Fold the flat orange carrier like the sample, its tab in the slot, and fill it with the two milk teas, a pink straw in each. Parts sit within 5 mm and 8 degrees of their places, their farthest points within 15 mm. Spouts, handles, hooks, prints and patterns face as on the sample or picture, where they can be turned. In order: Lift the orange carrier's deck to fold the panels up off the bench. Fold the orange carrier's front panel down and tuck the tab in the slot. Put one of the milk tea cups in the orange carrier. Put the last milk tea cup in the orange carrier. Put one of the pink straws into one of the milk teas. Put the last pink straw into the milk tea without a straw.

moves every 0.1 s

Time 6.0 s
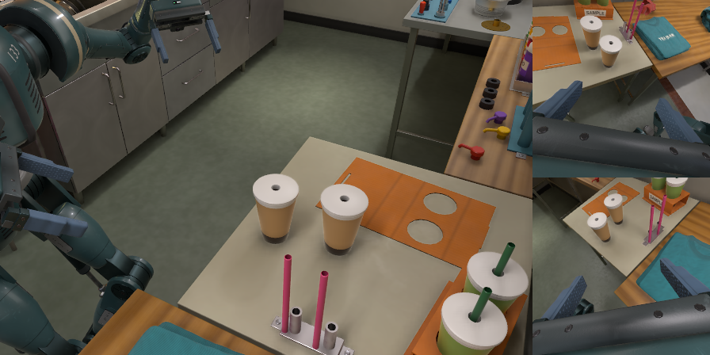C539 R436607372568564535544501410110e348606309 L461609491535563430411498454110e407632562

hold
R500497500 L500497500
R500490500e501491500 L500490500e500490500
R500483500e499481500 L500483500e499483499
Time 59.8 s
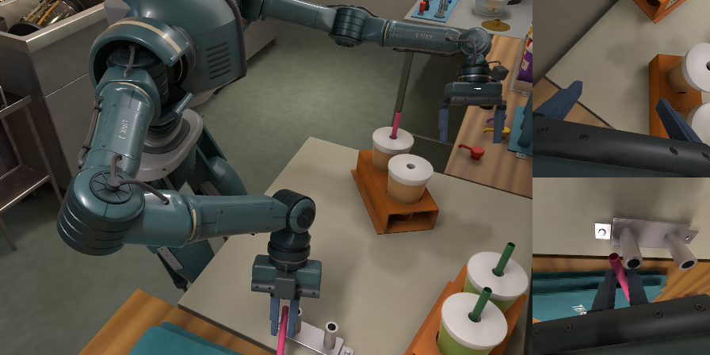C539 R507676365494591458599500487017e452594353 L617651469498582443400500503110e553610538

hold
R500500500500500500497
R500500500500500500496
hold
R500500500500500500497
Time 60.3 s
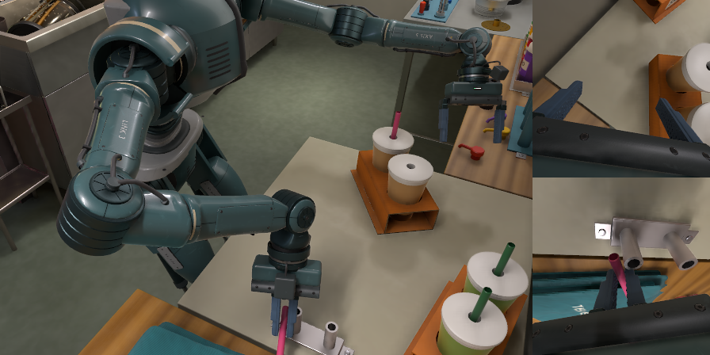C539 R507676365494591458599500487013e452594353 L617651469498582443400500503110e553610538

hold
hold
R500500500500500500497
hold
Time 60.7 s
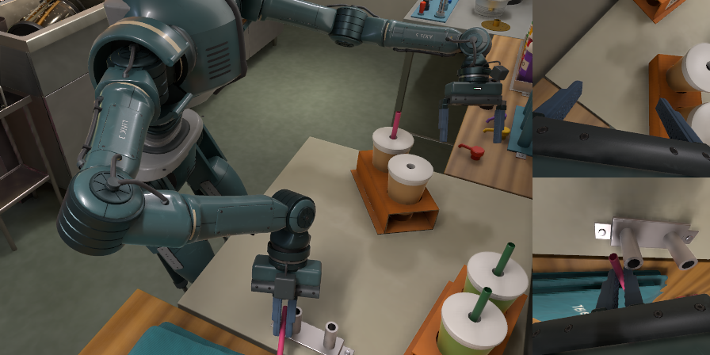C539 R507676365494591458599500487008e452594353 L617651469498582443400500503110e553610538

hold
hold
R500495500
R500489500
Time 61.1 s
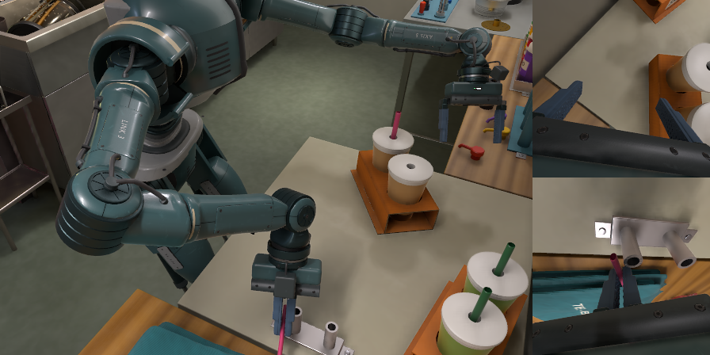C539 R507675365494591458599500487007e452594353 L617651469498582443400500503110e553610538

R502481501
R503474504502501499500
R508466511505502497500
R514461518508503496500
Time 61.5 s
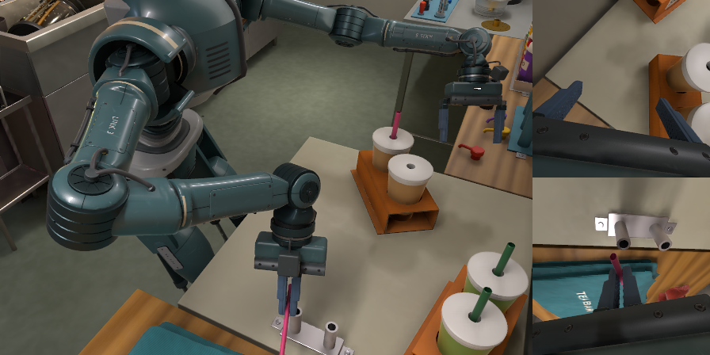C539 R510662368497593463599498485007e449592353 L617651469498582443400500503110e553610538

R520459525511504495500
R525458531514505494500
R529459536516506492500
R532463539518506491500e517487502
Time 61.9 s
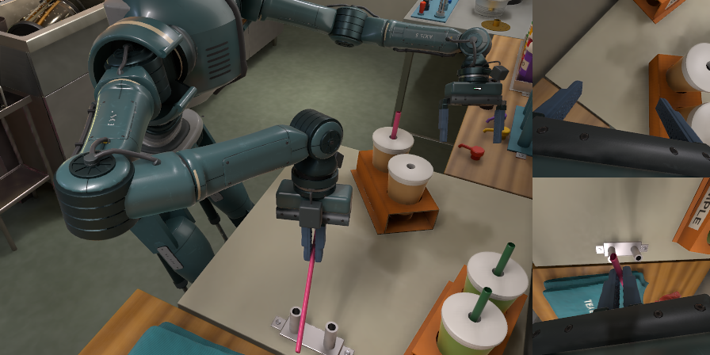C539 R522644382505599484597492476007e453587353 L617651469498582443400500503110e553610538

R534467541519506490500
R536469543520507490500
R537471544521508490500
R538471545521508490500
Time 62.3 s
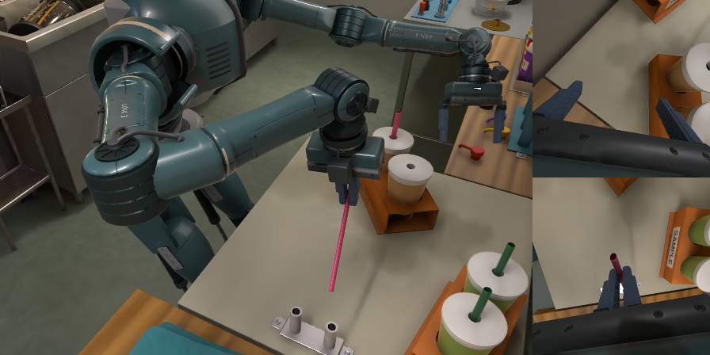C539 R538630401519597513591487461007e462583355 L617651469498582443400500503110e553610538

R537472545521507489500
R537472545521507489500e518495505
R538471544521508489500
R538471544521508489500
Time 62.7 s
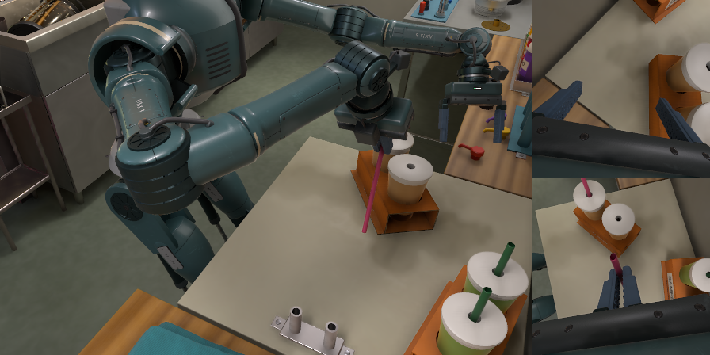C539 R554617421537584539584488447007e471581358 L617651469498582443400500503110e553610538

R538474544521507489500
R539477544522508489500
R540485543522508489500
R538493541520508489500e524510511
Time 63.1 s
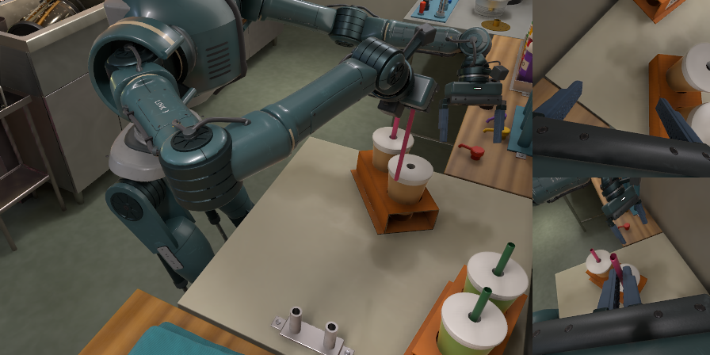C539 R571608441554561558576495435007e482584362 L617651469498582443400500503110e553610538

R531499534517507490500e521509511
R522503525513505492500e516509509
R513504514508503495500 Le499503498
R506503506
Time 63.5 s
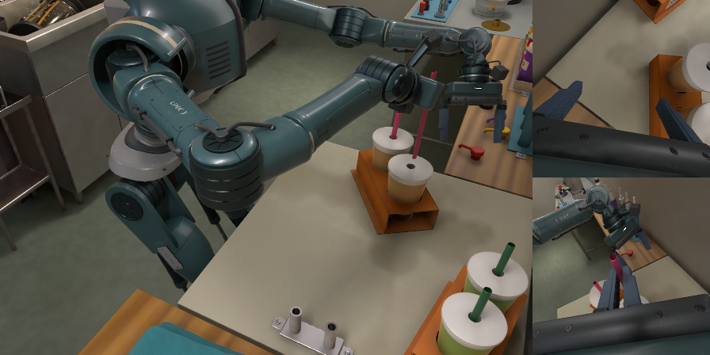C539 R579609451563546563571500430007e489587366 L617651469498582443400500503110e553611537

R502502501
hold
R500501500
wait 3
R499503500500500501500
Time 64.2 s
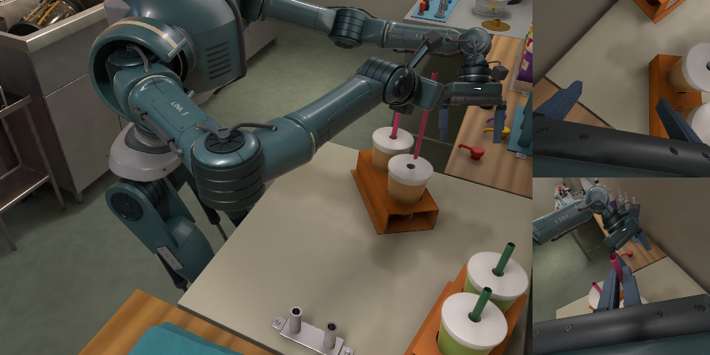C539 R580609451563546563571500430007e490588366 L617651469498582443400500503110e553611537

R499505499500500502500
R499505499499500502500
R499504499
hold
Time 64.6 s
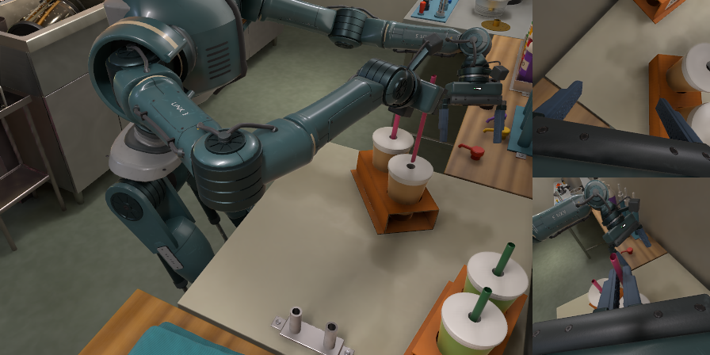C539 R579611451562547563571501430007e490588366 L617651469498582443400500503110e553611537

R500501500
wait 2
R500501500
R499503500
R499506500
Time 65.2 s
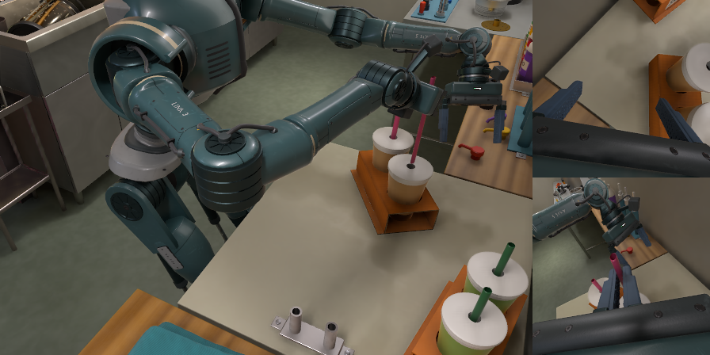C539 R579612451562547563571501430007e490588366 L617651469498582443400500503110e553611537

R500508499
R500512499
R500516500
R500525500
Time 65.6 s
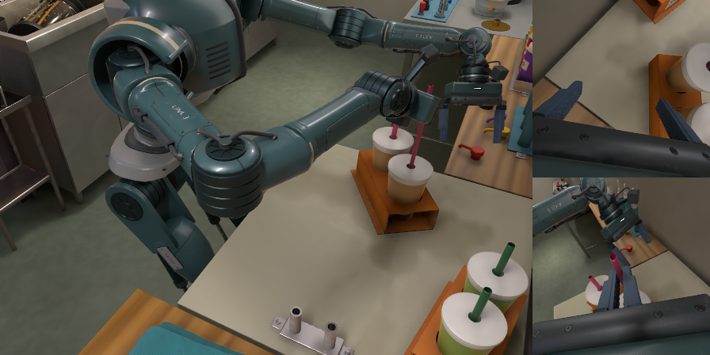C539 R579616450562547563571500430007e489591366 L617651469498582443400500503110e553611537

R500537500e501512501
R501543500
R501545500
R500545500
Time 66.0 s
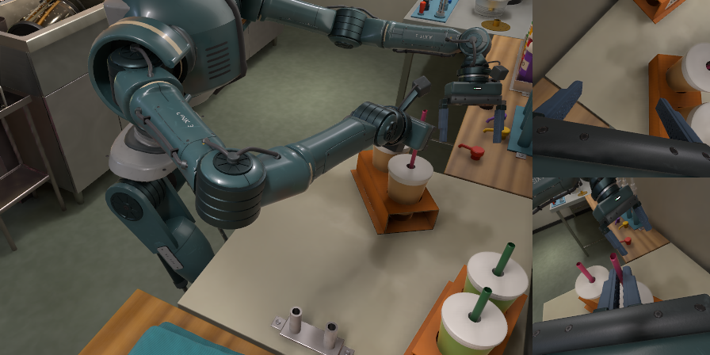C539 R579632451562546563571501430007e490597366 L617651469498582443400500503110e553611537

R500544499
R500538500499500502500
R500530499
R500520500e502504502
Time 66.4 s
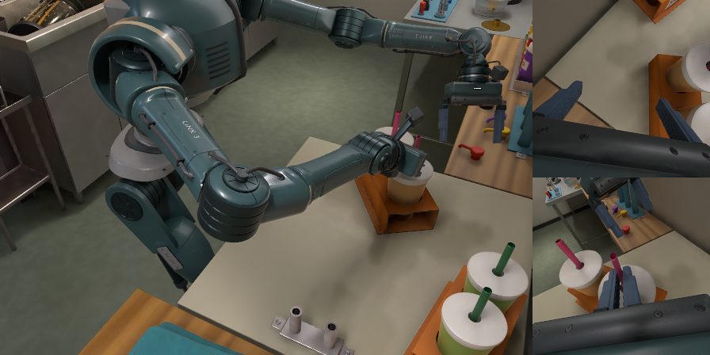C539 R579646451562547563571501430007e490604368 L617651469498582443400500503110e553611537

R500512499
hold
hold
R499506499499500501526
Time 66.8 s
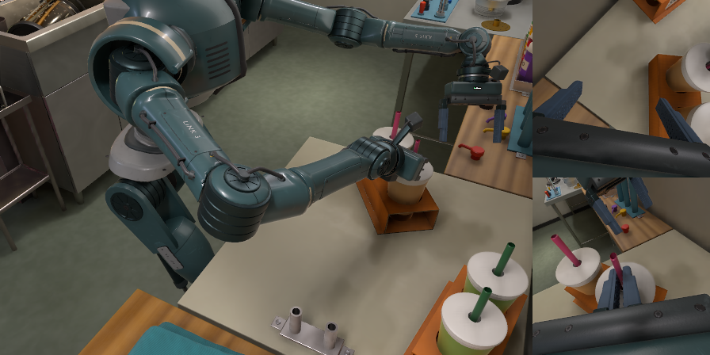C539 R579647451562546563571501430007e491604368 L617651469498582443400500503110e553611537

R498503498
R494496494
R489487488
R482484481
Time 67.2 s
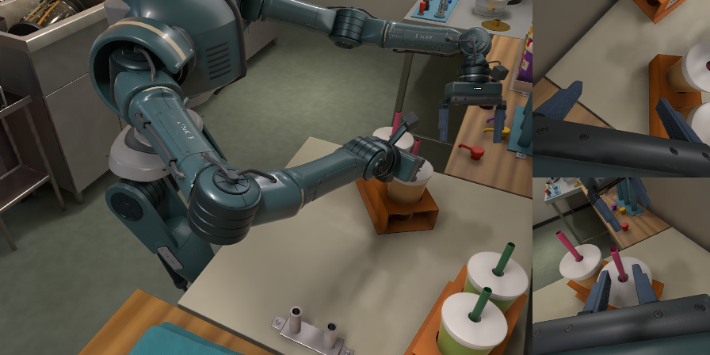C539 R575645447562547563571501430033e487602365 L617651469498582443400500503110e553611537

R477481477500500500540
R475475476500500501540
R476471477500500501538
R480471480
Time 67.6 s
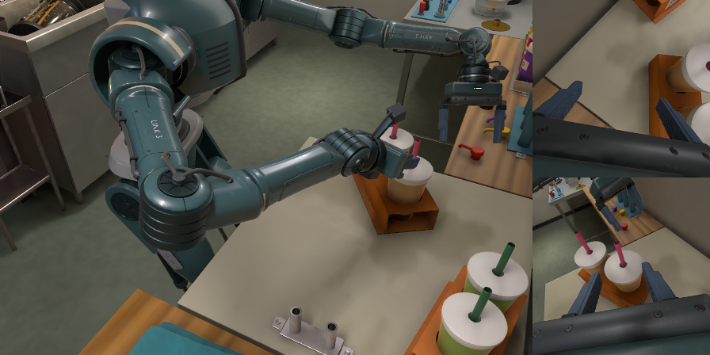C539 R565633436562548562571501429064e473597358 L617651469498582443400500503110e553611537

R484474484
R490483490
R495491496
R499496499
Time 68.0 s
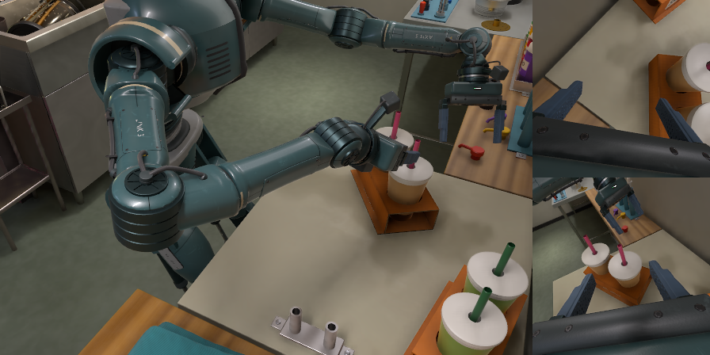C539 R561627432562548563571501429080e466595356 L617651469498582443400500503110e553611537

hold
hold
R500501500
hold
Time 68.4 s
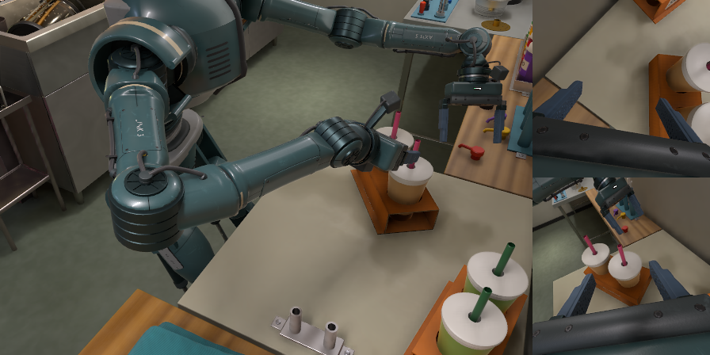C539 R561627432562548563571501429080e466595356 L617651469498582443400500503110e553611537

hold
hold
hold
hold
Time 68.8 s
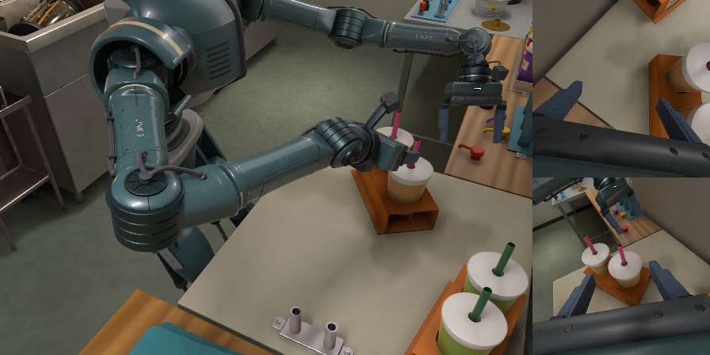C539 R561627432562548563571501429080e466595355 L617651469498582443400500503110e553611537

done
